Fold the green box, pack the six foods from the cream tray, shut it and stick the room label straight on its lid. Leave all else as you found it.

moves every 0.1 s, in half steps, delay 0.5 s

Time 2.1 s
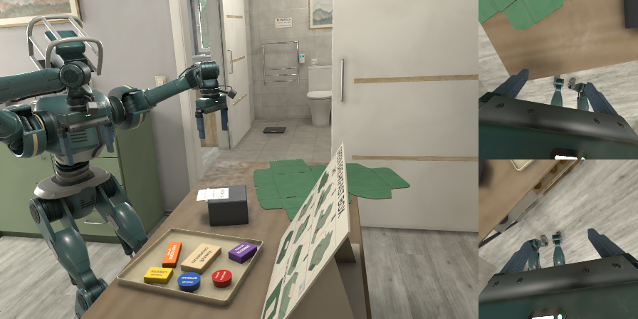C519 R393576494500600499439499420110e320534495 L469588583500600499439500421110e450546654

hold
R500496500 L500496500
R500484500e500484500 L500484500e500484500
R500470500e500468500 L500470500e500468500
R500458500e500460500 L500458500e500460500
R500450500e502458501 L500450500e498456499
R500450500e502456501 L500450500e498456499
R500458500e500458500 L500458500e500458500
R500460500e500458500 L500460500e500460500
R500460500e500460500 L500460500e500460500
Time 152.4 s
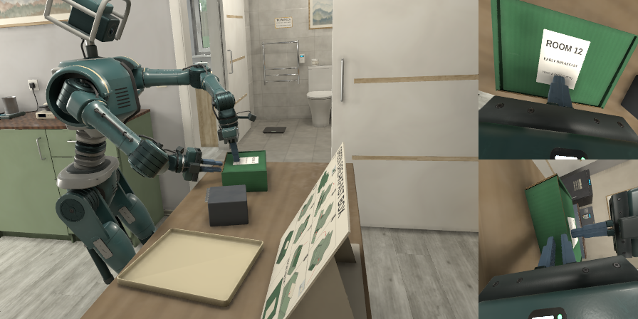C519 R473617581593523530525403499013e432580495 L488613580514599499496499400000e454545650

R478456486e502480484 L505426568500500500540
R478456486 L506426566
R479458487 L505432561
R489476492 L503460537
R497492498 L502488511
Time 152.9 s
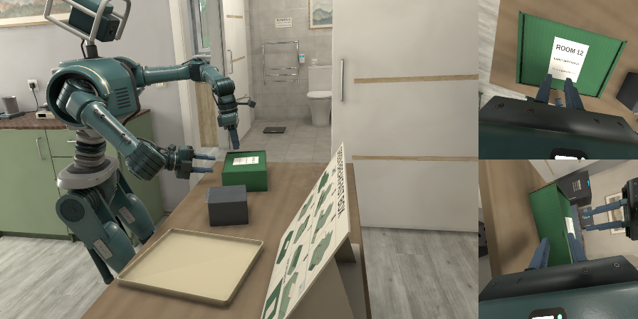C519 R466613580593523530525403499041e430581493 L488600587514599499496500400030e453537657

L500500500
hold
hold
hold
hold
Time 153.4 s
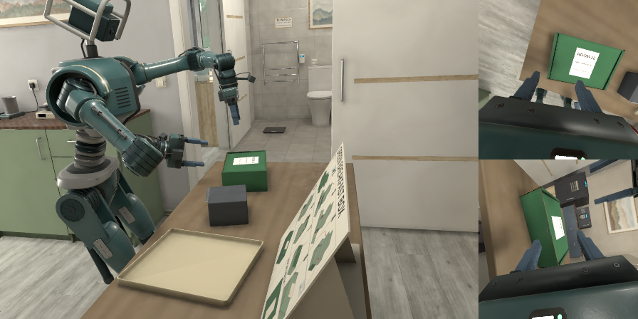C519 R460602577593523530525403499070e429577489 L489582603514599498496499400070e449529671

hold
hold
hold
hold
hold
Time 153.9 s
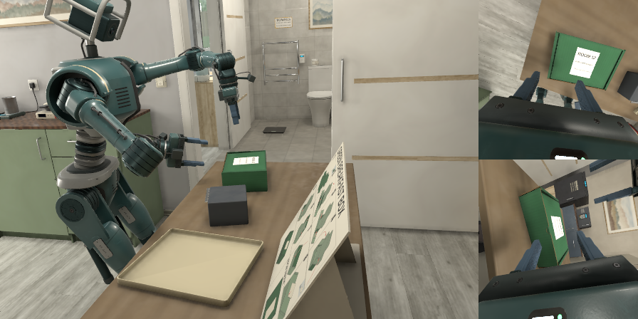C519 R461602577593523530524403499070e429577489 L489582603514599499496499400070e449529671

hold
hold
hold
hold
hold
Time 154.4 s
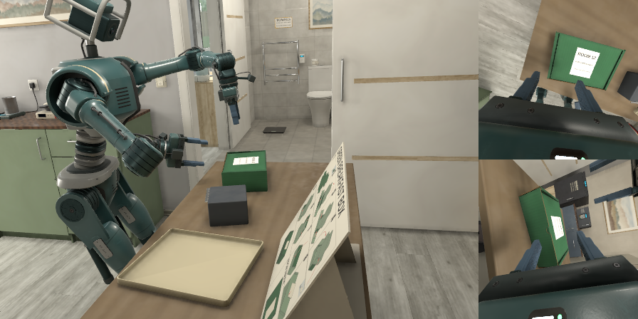C519 R461602577593523530524403499070e429577489 L489582603514599499496500400070e449529671

done
